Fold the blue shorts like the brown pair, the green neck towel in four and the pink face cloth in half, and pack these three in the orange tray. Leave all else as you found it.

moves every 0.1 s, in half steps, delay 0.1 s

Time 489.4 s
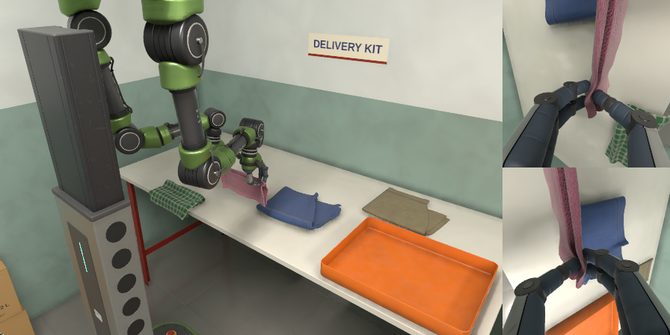C526 R506679589534587537559450564001t500485643i512502646m488503647e459625503 L469679623533587537441550436002t500516644i512497647m488497647e385625573

hold
R498498498 L498498498
hold
hold
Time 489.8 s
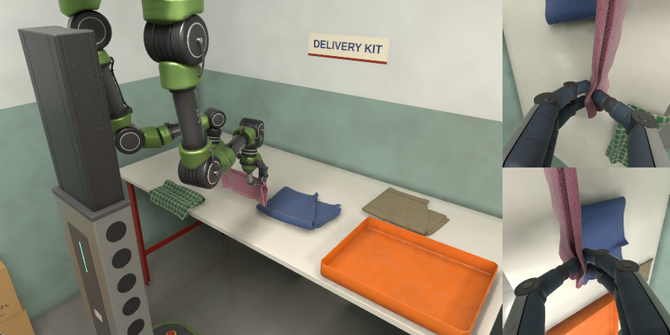C526 R506679590534587537559450564001t500485643i512502646m488503647e459625503 L469679623533587537442550436002t500516644i512497647m488497647e385625573

hold
hold
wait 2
R493500495502500498500 L493500495502500498500
R485500488 L485500490502500496500
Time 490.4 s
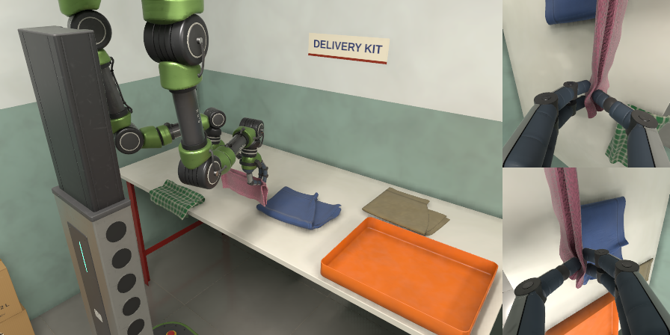C526 R506679590534587537559450564001t500485643i512502646m488503647e459625503 L469679623533587537441550436002t500516644i512497647m488497647e385625573

R474500481505498495500 L474500481505500495500
R467500476507498493500 L465500473507500493500
R458502468509498491500 L456502466509500491500
R452502466511498491500 L448502463509498491500
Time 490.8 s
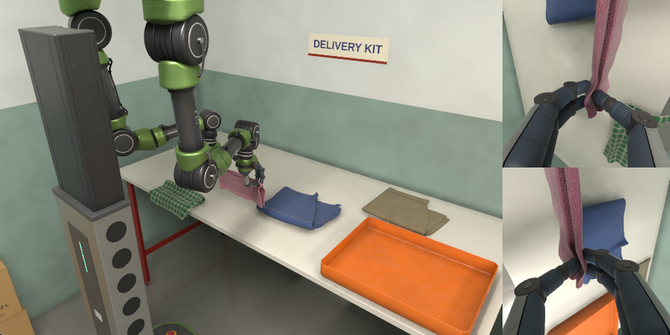C526 R502679587536585539557447563001t500485643i512502646m488503647e456626498 L465679620536585539443553437002t500516644i512497647m488497647e380626570

R449504461511498491500 L445504461511500491500
R447504459511500491500 L445506459511500491500
R447508457509500491500 L447508457511500491500
R447510457509500491500 L447510457509500491500
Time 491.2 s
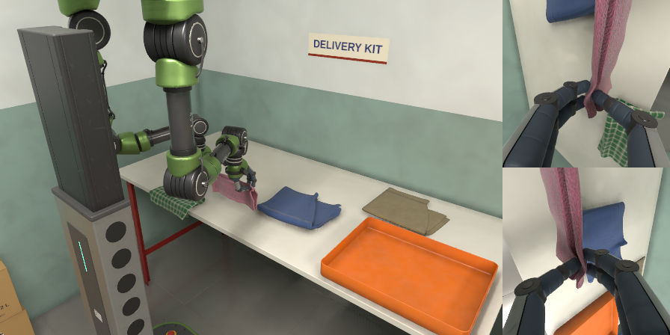C526 R493680581540580545554440559001t500485643i512502646m488503647e451626487 L456680614540580545446560440002t500516644i512497648m488497647e367626564

R449512457509500493500 L449512457507500493500
R451512457507500493500 L449514457507500493500
R451514455507500495500 L451514457
R451516455 L449514457505500495500
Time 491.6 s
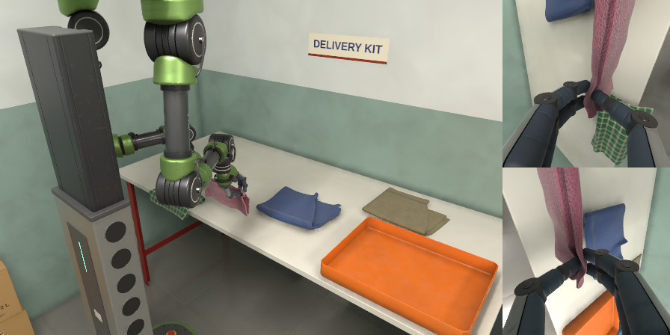C526 R485682574544576548551435557001t500485643i512502646m488503647e449624475 L448682607543576548449565443002t500516644i512497648m488497647e354624559

R454518454504500497500 L451516457
R455518456 L453520456
R457524456 L457524456
R459528456 L459528456
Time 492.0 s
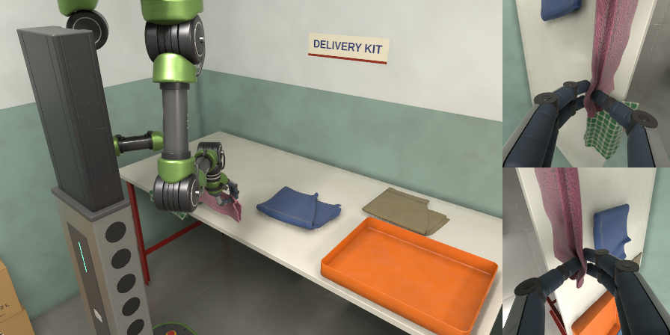C526 R477685566545574550550433555001t500485643i512502646m488503647e449622464 L440685599545575549451567444002t500516644i512497648m488497647e343621558

R463534457 L461534459
R465538459 L463538461
R470546466 L470544466
R476552471 L475552473
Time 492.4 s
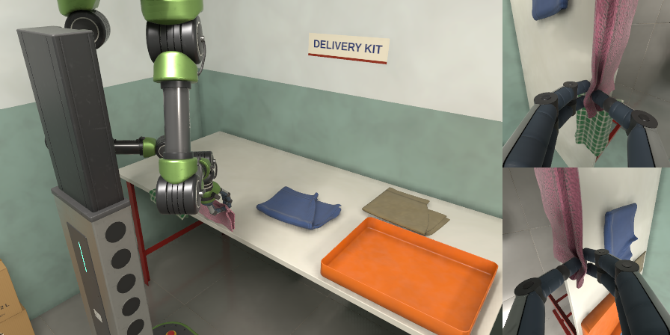C526 R471691559545574550550433555001t500485643i512502646m488503647e452620458 L434691592545574550451567444002t500516644i512497648m488497647e336619559

R484558482496498503500 L484558482498500504500
R493560491493498507500 L491562491493500505500
R500562498489500511500 L498562498489500509500
R504562502486500512500 L504562502486500512500
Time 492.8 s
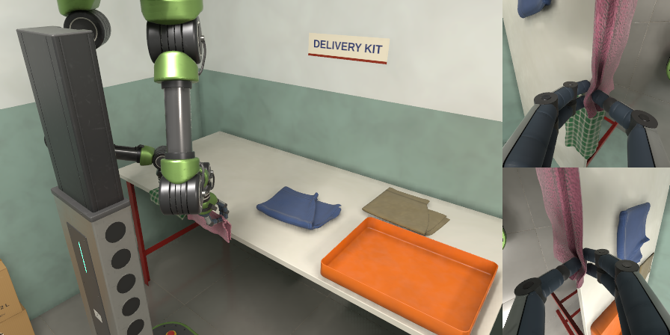C526 R468700556543576548551435557001t500485643i512502646m488503647e454620457 L431700589543576548449565443002t500516644i512497648m488497647e335618562

R504558502486500512500 L503558504486502514500
R503550504486500512500 L505550505486502512500
R504538502489500511500 L503538504489500511500
R504528502 L502528502491500507500
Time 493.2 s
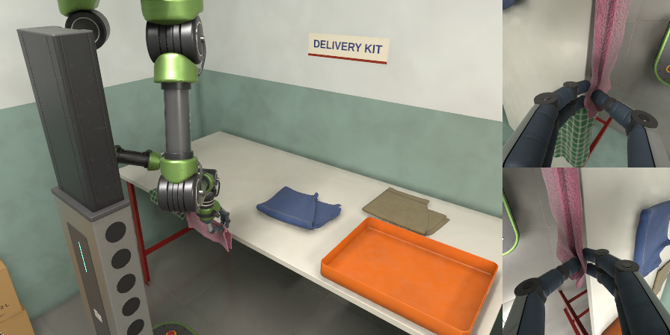C526 R469710557538583542555444562001t500485643i512502646m488503647e451622464 L432710590538583542445556438002t500516644i512497648m488497647e342621560

R502516502496500503500
R500506500498500502500
L500500500
hold
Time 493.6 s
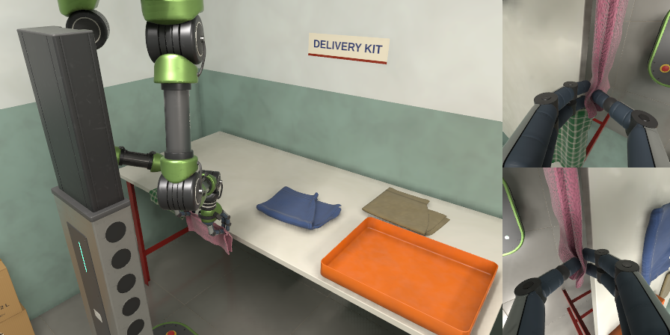C526 R469713557536585539557447563001t500485643i512502646m488503647e451623467 L432713590536585539444553437002t500516644i512497647m488497647e345622560

R500500498
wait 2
R502500498 L500500500
hold
R502500498
hold
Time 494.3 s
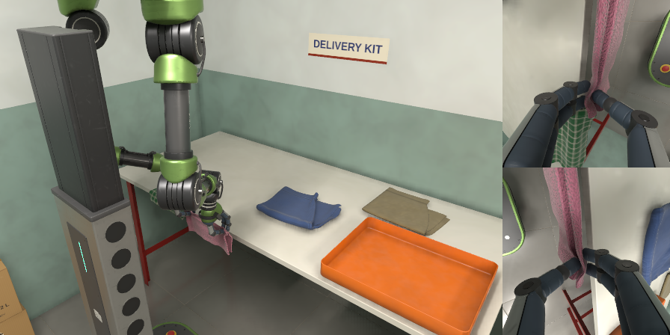C526 R469713557535585539557447563001t500485643i512502646m488503647e450623467 L432713590536585539444553437002t500516644i512497647m488497647e346622560

hold
R504500502 L501500504500500502500
R507500507498500502500 L507500509
R512500514 L512500514498500504500
R518502518496500503500 L516502518495500505500
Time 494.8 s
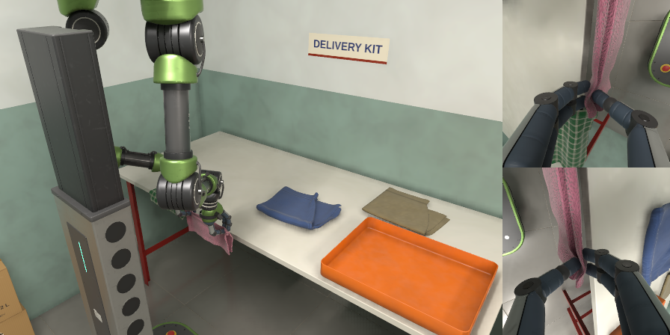C526 R470713558535585539557448563001t500485643i512502646m488503647e450623468 L433713591535585539443553437002t500516644i512497647m488497647e347622560

R521502523495500505500 L519502523495500505500
R525504525493500507500 L525502527493500505500
R527504528493500507500 L526504530493500507500
R528504530491500505500 L528504532493500507500
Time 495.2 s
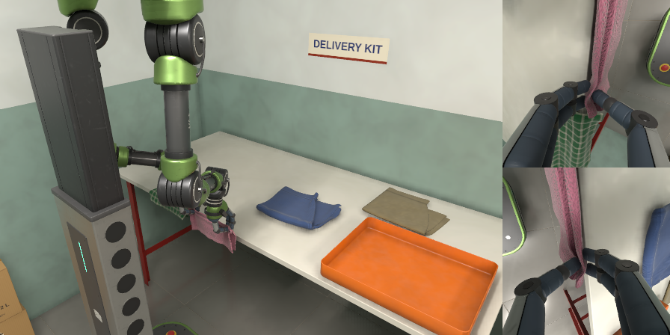C526 R474714562532587536558451565001t500485643i512502646m488503647e450624473 L436714595533587536442549435002t500516644i512497647m488497647e352624560

R528504530491500505500 L526506530493500507500
R528504530491500507500 L526506530493500507500
R526506530493500507500 L526506530493500507500
R526508530493500507500 L526506530493500507500
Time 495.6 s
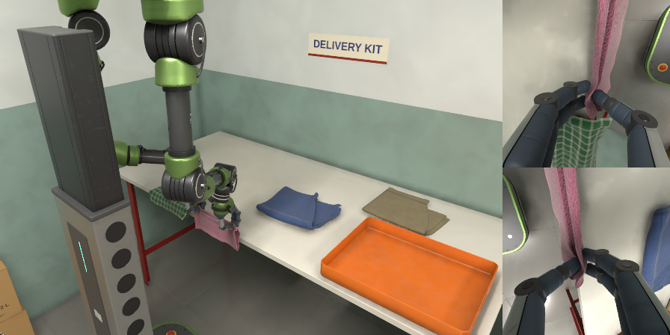C526 R478715567529590532560457567001t500485643i512502646m488503647e451626482 L441715600529590532440543433002t500516644i512498647m488497647e361625562

R526510530491500507500 L526508530491500509500
R526510530491500507500 L524510529491500509500
R527510528491500507500 L526510532491500509500
R527510528493500507500 L524512529493500507500
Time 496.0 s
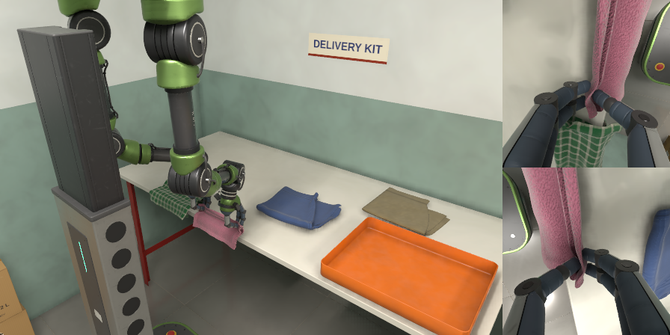C526 R483717572525593528562463569001t500485643i512502646m488503646e453626492 L446717605525593527438537431002t500516644i512498647m488497647e370626565

R525510527493500507500 L526512530493500507500
R525512527493500507500 L523512527493500507500
R523512525493500505500 L523510525493500507500
R520510521493500505500 L518510520493500505500
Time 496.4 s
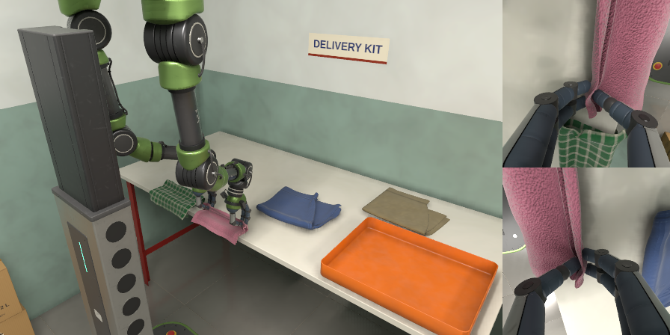C526 R487719577521595524563468571001t500484643i512502646m488503646e457626502 L450719610521595523437531429002t500517644i512498647m488498647e380626571

R516508516 L514508516496500503500
R511506511496500503500 L511506511
hold
R502500500 L502500502500500502500
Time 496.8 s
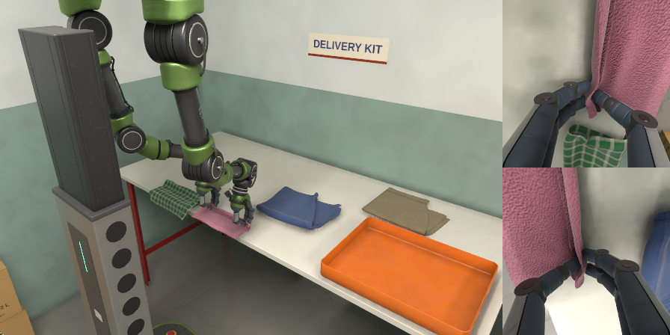C526 R490721580519596521564472571001t500484643i512502646m488503646e460624509 L453721613519596521436528428002t500517644i512498647m488498647e386625574

hold
hold
hold
R500500500 L498500500
R500504500 L498504500
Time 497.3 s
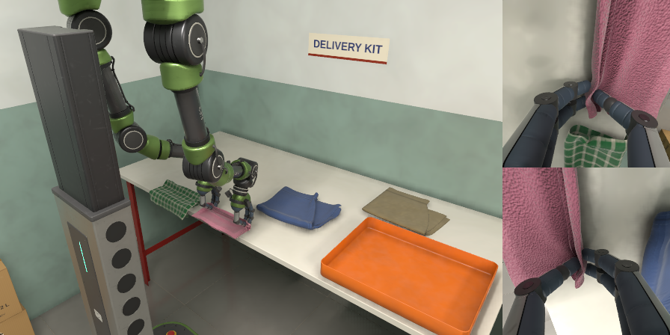C526 R490721580518596521564473572001t500484643i512502646m488503646e461624510 L453721613518596520436527428002t500517644i512498647m488498647e387624575

R500506500 L500506500
R500508498 L500506500
R500508498 L500508500
R500508498 L498508500
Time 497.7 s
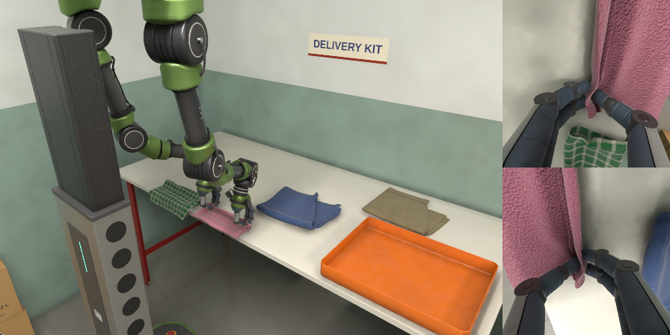C526 R490722580518596521564472572001t500484643i512502646m488503646e461624511 L453721613518596521436527428002t500517644i512498647m488498647e388624576

R498498498 L498498498
hold
hold
hold
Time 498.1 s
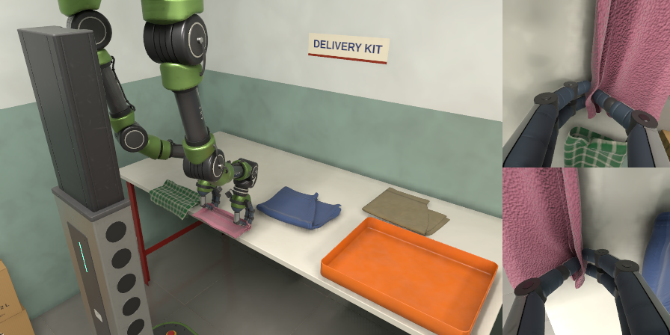C526 R490722580518596521564472572001t500484643i512502646m488503646e461624511 L453721613518596521436527428002t500517644i512498647m488498647e388624576

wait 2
R500498498t500521490i500483490m500483490 L498498500t500477489i500519489m500518489
R502498500t500508497i500500497m500499497 L500498502t500490496i500502496m500502496
R504498502t500491501i500519500m500519500 L501498504t500508500i500482499m500481499
R505498505t500483502i500524500m500525500 L503498506t500516502i500477500m500479500
R505498505t500481503i500526500m500526500 L503498506t500519502i500474500m500474500
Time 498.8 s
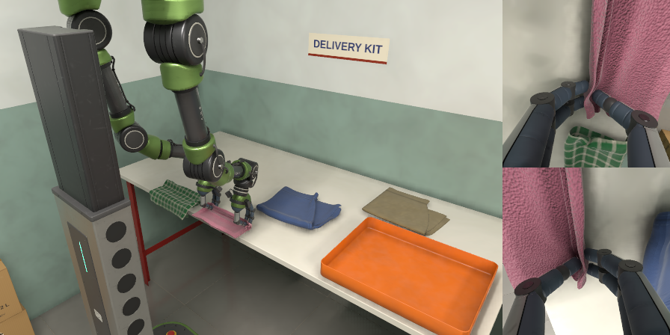C526 R491721580518596520564473572006t500485643i512507646m488508646e461624511 L453721614518596520436527428006t500516643i512493646m488493646e388624576

R503498504t500484502i500517500m500516500 L503498504t500516501m500483500
R502498502t500488501i500508500m500507500 L502498502t500512500i500491500m500491500
R502498502t500490501 L502498502i500498500
R502500502 L502500502t500506501
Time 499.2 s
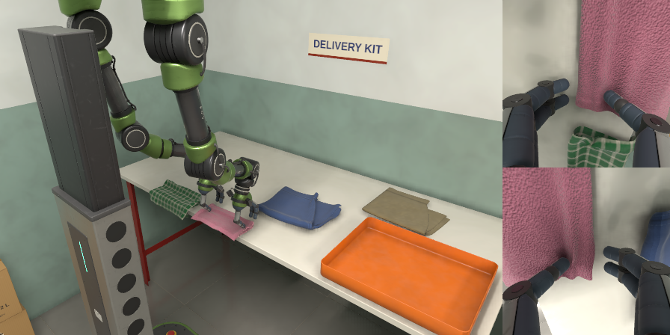C526 R492721582518596520564473572046t500468645i512531646m488531646e462623512 L454721615518596520436527428047t500533645i512469646m488469646e389624576

R502500502 L503500504
R504500502 L503500504t500503501
R504500502t500496500 L503500504t500501501
R502500502t500498500 Lt500499501
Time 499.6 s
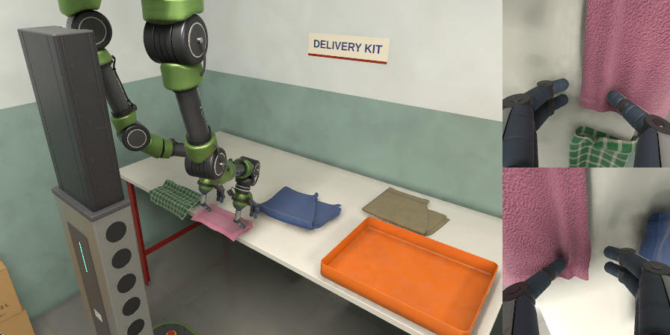C526 R492721582518596520564473572050t500464645i512531646m488531646e462623513 L455721615518596520436527428051t500537645i512469646m488469646e390624577

Rt500500501 L502500502
Rt500501501 Lt500497500
Rt500502501 Lt500497500
Rt500503500 Lt500496500
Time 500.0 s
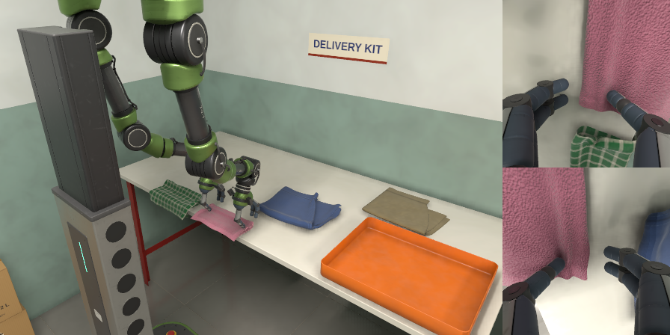C526 R492720583518596520564473572051t500463646i512531646m488531646e463623513 L455720616518596520436527428050t500536646i512469646m488469646e390624577

Rt500504500
Lt500497500
Rt500503500
hold
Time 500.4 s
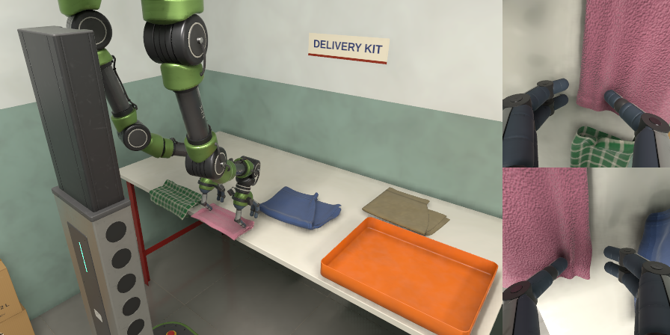C526 R493720583518596520564473572047t500467646i512531646m488531646e463623513 L455720616518596520436527428046t500532646i512469646m488469646e390624577

Rt500499500i500503500m500503500 Lt500501499i500498500m500498500
R500496500t500495500i500505500m500505500 L500496500t500505499i500495500m500495500
R500488500 L500488500t500506499
R500478500t500495500 L500478500t500506500
R500468498t500496500 L500468498t500505500
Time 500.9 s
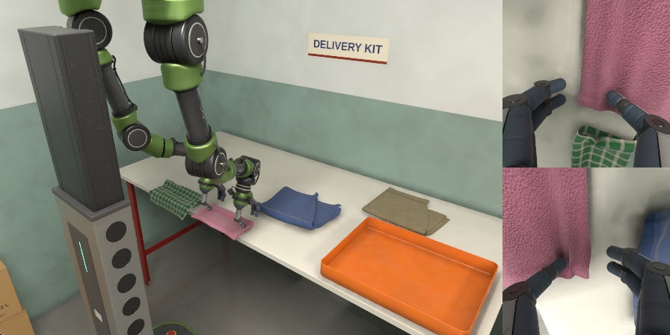C526 R493720583518596520564473572054t500464646i512535646m488535646e463623513 L455720616518596520436527428054t500536645i512465646m488465646e390624577

R501458496504500497500t500498500 L501458496502502496500t500501500
R501452492507502495500t500500499 L503450494505502495500
R502452488507502493500t500501500 L501452492507502493500
R504456488507502493500 L503456490507502493500
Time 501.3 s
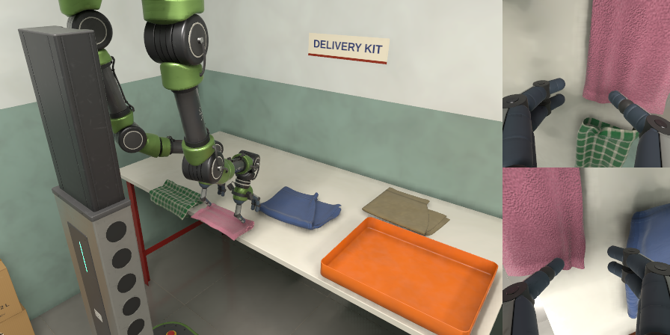C526 R493713582520595522564470571057t500462645i512536646m488536646e461624509 L456713616520596522436529429057t500538645i512464646m488464646e386625575

R504466488 L503468490507502495500
R502474488504502497500 L505474493504502497500
R501484492 L503484494
hold
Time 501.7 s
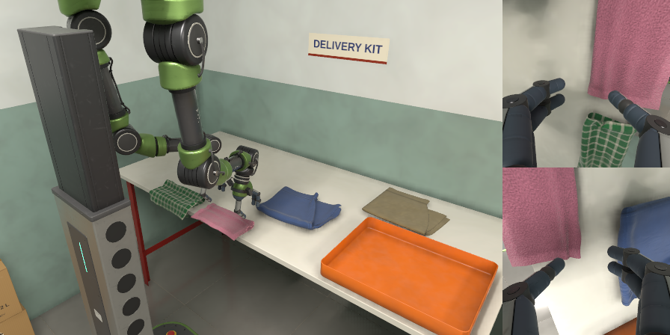C526 R494707581523594525564466569056t500463646i512536646m488536646e458625503 L457707615523594525436534431057t500538645i512464646m488464646e383625572

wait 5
R498498500
hold
hold
B501498500
B504491502
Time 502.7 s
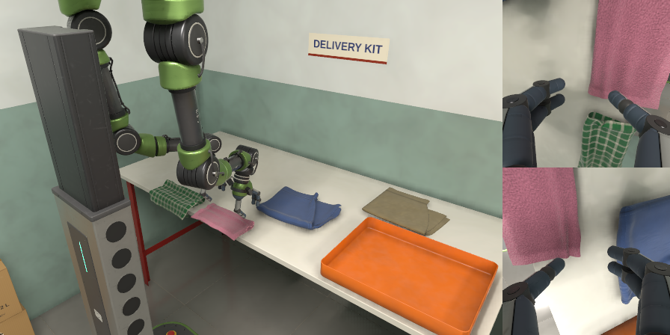C526 R494706580523594525564466569056t500463646i512536646m488536646e458625502 L457706614523594525436534431057t500538645i512464646m488464646e382625572

B509479504
B516467507
L509500495502500500500 B521456509
B525447511
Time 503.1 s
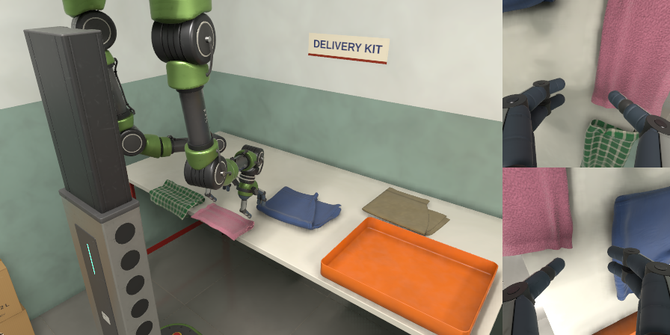C526 R501706579523594526563465570056t500463646i512536646m488536646e466625500 L464706612523594525437534430057t500538645i512464646m488464646e389625570

B527441512
B528440513
B528441513
B526445512
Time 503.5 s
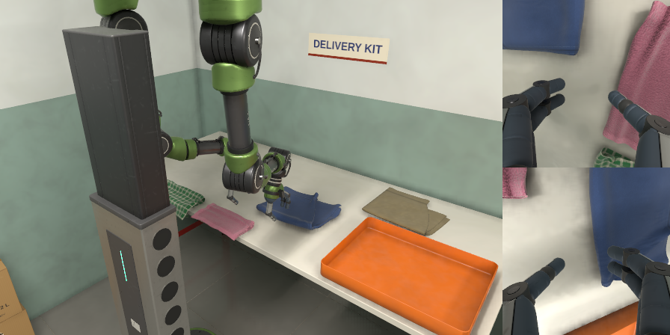C526 R526707574522594527561466572056t500463646i512536646m488536646e490625495 L488707606522594526439534428057t500538645i512464646m488464646e412625562

B523450510
B519459508
B514470506
B509482504
